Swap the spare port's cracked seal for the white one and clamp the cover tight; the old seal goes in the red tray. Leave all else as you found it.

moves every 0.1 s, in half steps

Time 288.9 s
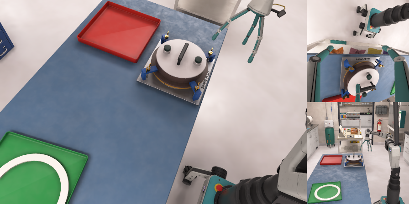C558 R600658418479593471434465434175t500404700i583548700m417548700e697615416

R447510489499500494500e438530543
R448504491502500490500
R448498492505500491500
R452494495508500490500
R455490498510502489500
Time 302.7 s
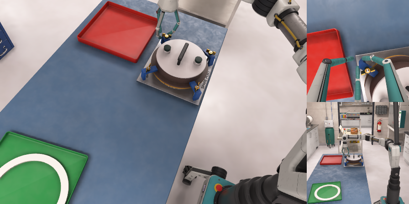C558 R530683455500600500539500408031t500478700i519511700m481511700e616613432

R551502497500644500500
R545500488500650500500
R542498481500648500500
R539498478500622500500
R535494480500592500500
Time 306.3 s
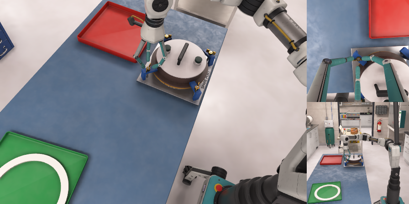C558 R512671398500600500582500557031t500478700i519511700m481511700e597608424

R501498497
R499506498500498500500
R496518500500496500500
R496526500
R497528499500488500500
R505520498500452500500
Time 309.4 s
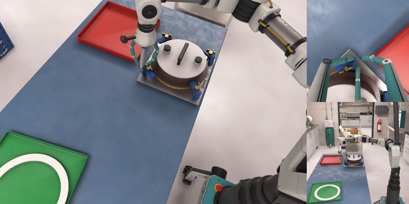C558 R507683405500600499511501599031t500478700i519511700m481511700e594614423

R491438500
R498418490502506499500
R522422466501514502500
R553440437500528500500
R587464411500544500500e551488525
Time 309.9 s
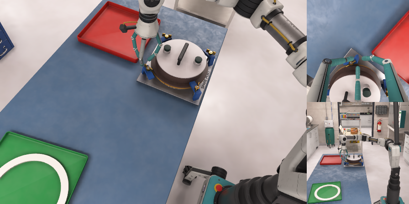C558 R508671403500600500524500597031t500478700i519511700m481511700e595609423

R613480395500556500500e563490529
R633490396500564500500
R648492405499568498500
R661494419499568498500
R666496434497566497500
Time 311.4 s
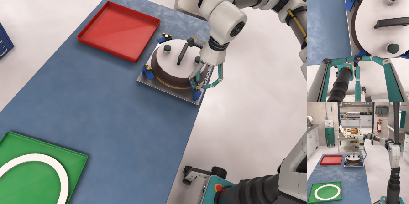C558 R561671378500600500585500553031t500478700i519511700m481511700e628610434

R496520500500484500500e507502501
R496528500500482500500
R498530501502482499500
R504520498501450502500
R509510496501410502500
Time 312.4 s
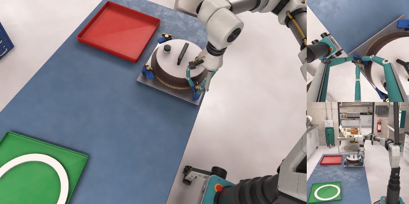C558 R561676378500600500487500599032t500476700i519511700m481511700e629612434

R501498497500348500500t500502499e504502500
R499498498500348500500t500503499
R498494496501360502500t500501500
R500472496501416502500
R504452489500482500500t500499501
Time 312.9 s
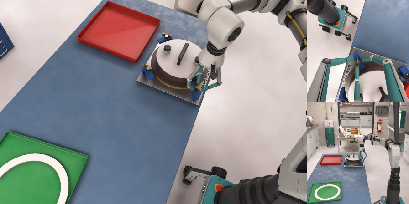C558 R561675378500600500416500555032t500478699i519511700m479509700e629613434

R526454460500534500500m502503500
R547478433500554500500m503503499e495486498
R546514436500550500500m501500500e500498500
R528542461500540500500e507508501
R508564490499526498500
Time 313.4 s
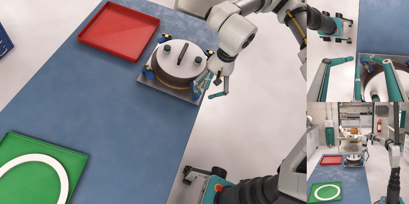C558 R567673370499600500434500575031t500477700i519511700m481511700e627611434

R496570502499520498500
R479556498500550500500
R464534492500592500500
R452516491500628500500
R452506495500644500500e466500493
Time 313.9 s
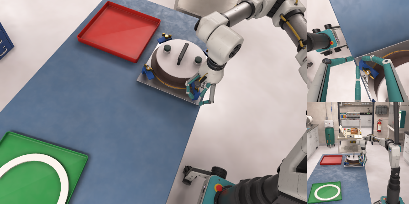C558 R561683369501600500479501598031t500477700i519511700m481511700e623615433

R456500504500650500500e481496497
R462498513501648502500e487494495
R464496516501624502500
R469494514501592502500
R478482505500554500500
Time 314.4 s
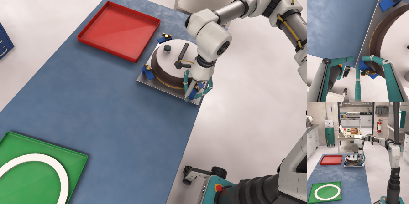C558 R554683372500600500560500580031t500477700i519511700m481511700e619614432

R490470493
R497470488
hold
R502490495
hold
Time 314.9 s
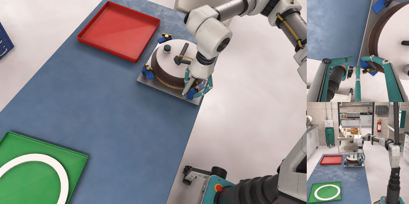C558 R553679371500600499565500576031t500477700i519511700m481511700e617613432

hold
hold
R501466497t500498500i502502500m498501500
R501434502500504500500t500492500i507504500m493504500
R498414525501526502500t500492500i508505500m492504500
R494412555502552499500
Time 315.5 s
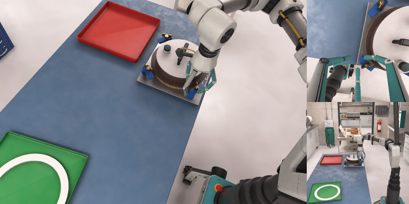C558 R553672372500600499567501574045t500470700i525514700m475514700e618610432

R490418590502584499500t500498500e552472509
R487424618500606500500e558472507
R485438634500622500500
R486454640500626500500
R488470635502622499500
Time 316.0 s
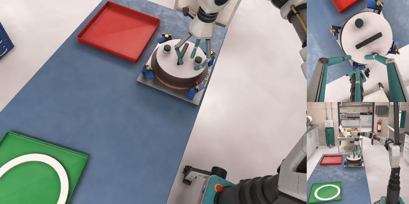C558 R550658397500600499600500507050t500469700i527516700m473515700e628605433

R489484621502608499500
R493498587502580499500
R496512554502552499500
R498516525502526499500
R500510509503512501500
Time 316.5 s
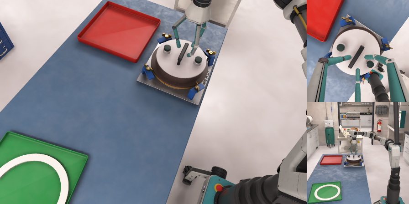C558 R548659411500600499593499462050t500469700i528516700m473515700e632606434

hold
hold
hold
R498514496t500504500i497498500m503499500
R496532495t500509500i493496500m508496500
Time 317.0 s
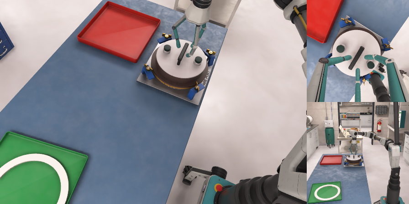C558 R548660412500600500592500461049t500470700i527516700m473515700e632607434

R496542495t500513500i489494500m511494500
R497540497t500513500i489494500m511494500
R497526499t500506500i490494500m505497500
R501514497t500500499i495497500m505497500
Rt500504499i499499499m502498499
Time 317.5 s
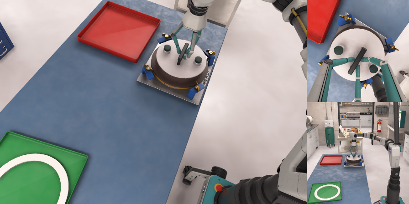C558 R548667412500600500592500461019t500481700i512508700m487508700e632609434

Rt500514495i488492494m514491494
Rt500524492i476485488m525485488
R501494497t500529488i469481484m531481483
R501488497i475482486m526482485
R501480497t500527489i476482486m525482486
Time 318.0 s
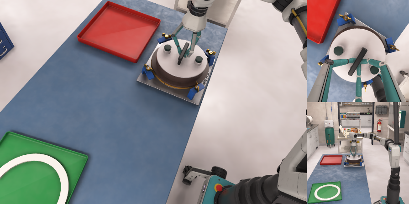C558 R548667412500600500592500461006t500487698i504507697m496506697e632609434

R500462496i476482486
R500444496e495480498
R500424496e492472497
R499414492
R488420464
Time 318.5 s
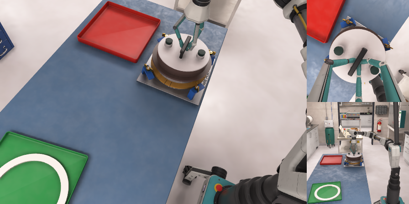C558 R547656412500600500592500461006t500487698i504507697m496506697e631605434

R475438430
R462462396
R452478374
R450488365e409480477
R450492360e404478471
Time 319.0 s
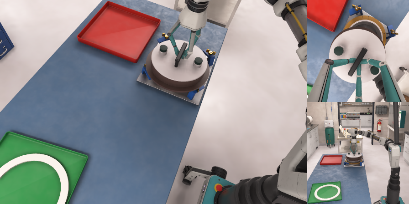C558 R539651392500600500592500462006t500487698i504507697m496506697e617601431

R450492360
R450494360
R448498359
R448504361
R451524366
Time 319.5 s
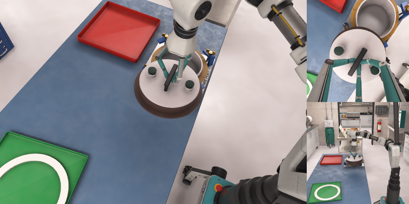C558 R530651367500600500592500461006t500487698i504507697m496506697e596597422

R455546375e408510447
R458566383e415520448
R462578390e422528449
R467578403e434532455
R473576420e445536461
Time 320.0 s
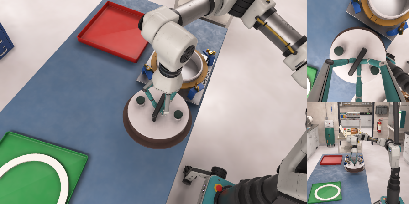C558 R521665343500600500592500461006t500487698i504507697m496506697e579600411

R483574448e465538476
R492572473e482540490
R498562490e496534502
R502550495e499530503
R503530497e502518504
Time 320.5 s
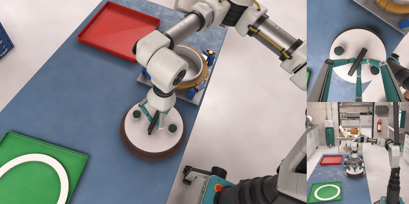C558 R519679339500600500592500461005t500487698i504507697m496506697e574607408

R503514497500500500500i477482487m523482487e501514502
R501502497t500525490e504504505
Re503500503
Ri477483487
hold
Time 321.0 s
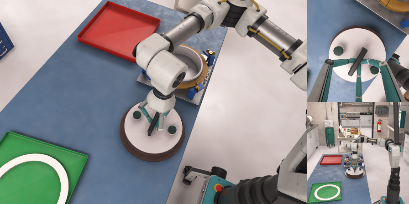C558 R519680339500600500592500461005t500488698i504506696m496506697e574608409

R501498497t500524491i478483488m522483488
R499498498t500514495i488489493m512489493
Rt500496500i508500500m492500500
R497498499t500483502i521508503m478508503
R497496499t500481501i524510503m476510503
R499492498t500485501i519509502m481509502
R503486497t500496500i506503500m494503500
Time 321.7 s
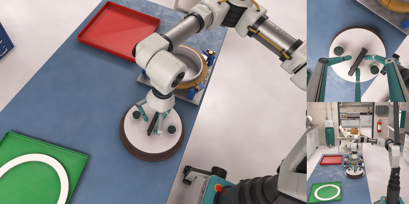C558 R519680339500600500592500461050t500468699i527516699m473516699e574608408

R505466496m500501500
R505450496i498499500m502499500
R503452497
hold
hold
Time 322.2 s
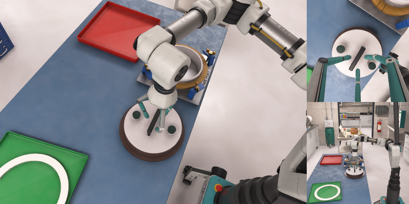C558 R520673339500600500592500461050t500468699i527515699m473516699e574605408

hold
R501496497
hold
hold
Rt500491503i508505503m492505503
Rt500470505i526515505m474515505
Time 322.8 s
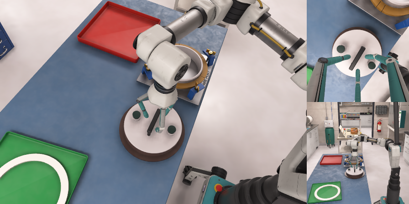C558 R519673339500600500592500461063t500462702i533519701m467519702e574605408

Rt500451502i543525502m456525502
Rt500452497i544526497m456526497
Rt500468495i529517495m471517495
hold
hold
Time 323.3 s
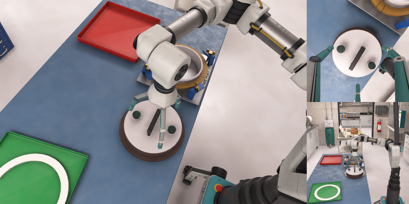C558 R519673339500600500592500461175t500404699i583548700m417548700e574605408

hold
R501492497t500503500i498499500m502499500
R502488499500498500500t500509500i493496500m507496500
R507482515500486500500t500512500i490494500m510494500
R513480534500470500500t500512500i490494500m509495500
R522484558500448500500t500512500i490494500m509495500
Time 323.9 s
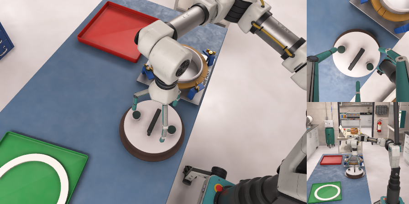C558 R520671342500600500595500470151t500419700i571541700m428541700e576604409

R529490579500432500500t500512500i490494500m509495500
R534498590500422500500t500511500i490494500m509495500
R536500596500416500500t500511500i490494500m509495500
R537502597500414500500t500511500i490494500m509495500
R537502597502414499500t500511500i490494500m509495500
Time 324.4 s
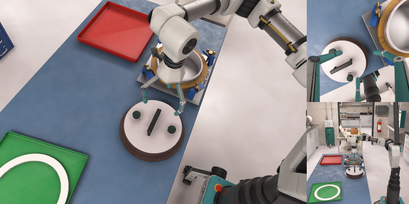C558 R527670360500600499598500522113t500438700i554531700m443533700e589606420

R537502597502414499500t500512500i490494500m509494500
R536502596502414499500t500512500i490494500m509494500e585508543
R536502596500412500500t500512500i490494500m509494500
R536502596500414500500t500505500i491495500m510495500
R534502590500420500500t500505500i495498500m510495500
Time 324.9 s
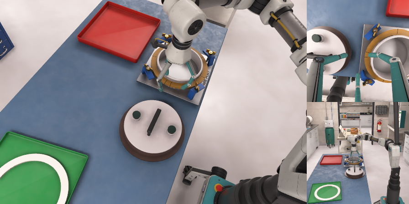C558 R533671379500600499569500572079t500454700i539522700m458524700e605608428

R530502581500428500500i497499500m504498500
R525504565503440501500t500501500
R519508548503454501500t500507499i491494499m508495499
R514514531502470499500t500501500i499499500m502499500
R507518516500482500500
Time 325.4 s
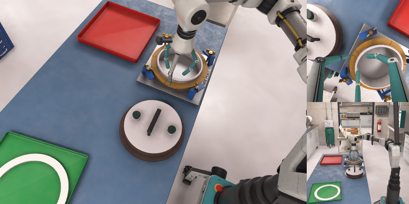C558 R537673391500600500541500591067t500460699i534519699m465520700e615610431

hold
hold
R501500497
hold
hold
R503516497
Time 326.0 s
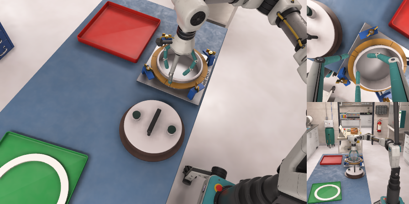C558 R538675391500600500538500592071t500458700i536521700m463521700e616611432

R503534497
R503554497
R504562498
R502558499
R503546501
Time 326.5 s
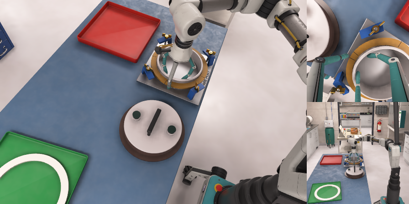C558 R538685391500600500538500592071t500458700i536521700m463521700e617615432

R504530505
R506514508
R507504510
R507496510
R502486505e507490501
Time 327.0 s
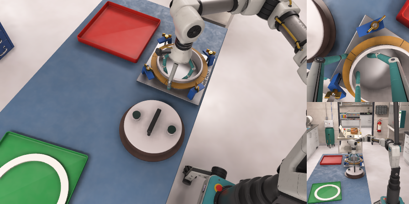C558 R539688393500600499538501592071t500457700i536521700m463521700e619617432

R503478501
R502468499
R502464499
R502460499
R502462499
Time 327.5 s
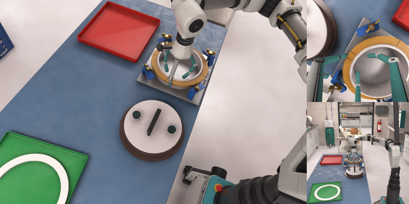C558 R539683394500600500538500592072t500456700i536521700m463521700e619614432

R503466501t500502499
R503472503t500503499
R503476503
R503482501
R499488492t500502500
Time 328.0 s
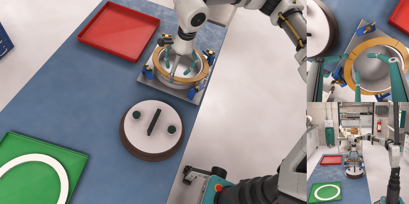C558 R539678395500600500538500592071t500458699i536521700m463521700e620612432

R495492485
R493488479
R493482479t500500501
R494472483t500499501
R496466486t500499500
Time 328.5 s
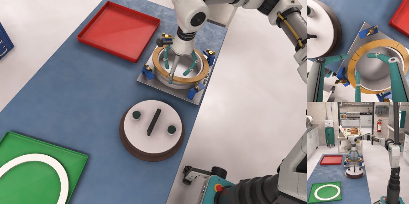C558 R538675392500600500538500592071t500458700i536521700m463521700e617612432

R498472490
hold
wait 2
R501496497
hold
Rt500503492i498499492m502498492
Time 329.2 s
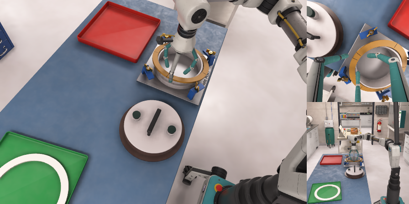C558 R538672391500600500538500592071t500458699i536521700m463521700e616610432

R501498497493500503500t500508477i493496477m507496477
R503500497486500508500t500510475i492495477m509495477
R503504497481500511500t500507499i492496498m508496498
R503508497479500512500t500500497i501501497m499501497
R503514497479498512500t500501496i500500498m500500498
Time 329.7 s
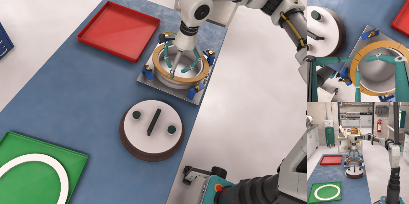C558 R538673390495599490538511592049t500468679i526515680m474516680e621612433

R501518497479500512500t500510490i489494491m511493491
R501524497483500510500t500499496i501501496m499501496
R501532497484500507500t500499499i501500499m499500499
R501538497t500506496i494496496m506496496
R501540497t500500499i502501500m498501500
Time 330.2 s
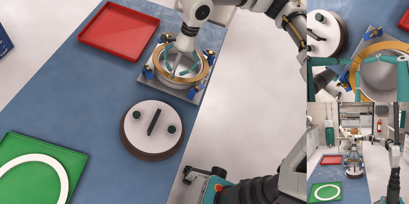C558 R537679389490597479537523590033t500476670i520511673m480511673e628617434

R503536497t500505497i494497496m506497496
R500530496t500504497i498499495m502499495
R503522497t500500497i501500495m499500495
R501514497t500493499i508504497m492504497
R501508497t500491500
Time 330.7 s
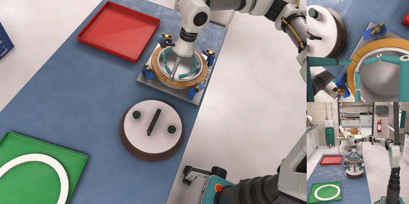C558 R537685389490597478537524590039t500474668i522512668m478512668e629619434

Rt500495500
Rt500499500i501501500m499501500
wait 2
R501466497t500495515i505503515m495503515e503484501
R501438497502500499500t500489530i510506530m490506530
R499426498511500495500t500491525i503502525m497502525
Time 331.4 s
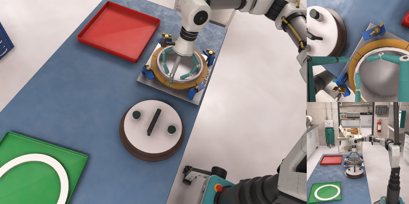C558 R537682389490597479537524590063t500462686i533519685m468520685e629618434

R501440497522500490500t500501512i503502515m501499515
R499454498532500483500t500499504m497499508
R500466500536500482500m496501503
R500484500528500485500i501500500
R500504500520500491500m500501498
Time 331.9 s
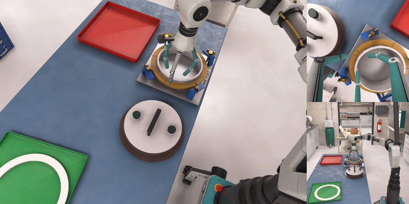C558 R538673391498600496538505592071t500458699i536521700m464521701e618611432

hold
R502508499
hold
hold
hold
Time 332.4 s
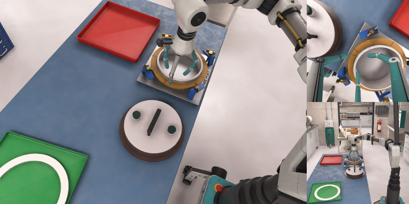C558 R538675391500600500538500593072t500458699i537521699m464521700e616611432

R501516497
R501534497
R504552498
R502562499
R504558498
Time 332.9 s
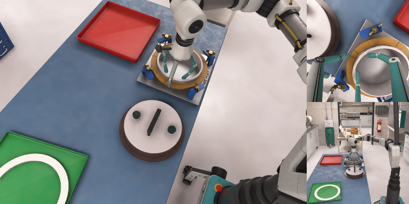C558 R538683391500600500538500593072t500458699i537521699m464521700e617614432

R502546499
R504530505
R506514508
R507504510
R507496510
